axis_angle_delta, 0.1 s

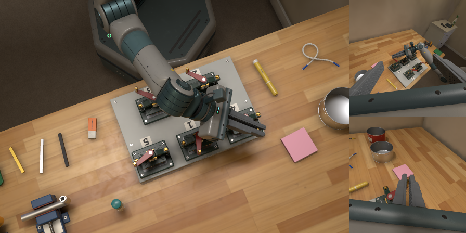R 680 -419 938, 78 32 -54, 38 -93 0, 7. L 599 -52 1321, 1 -89 -45, -89 -21 41, 128. Camera 673 -768 2064, -17 22 -96, 83 55 -2

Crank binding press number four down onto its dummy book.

right position: -4.4 -3.0 -0.1; rotation: -0.61 -0.15 -0.78 0.3; gripper: 0.0
left position: 0.0 0.0 0.0; rotation: -0.67 -0.57 -0.47 0.1
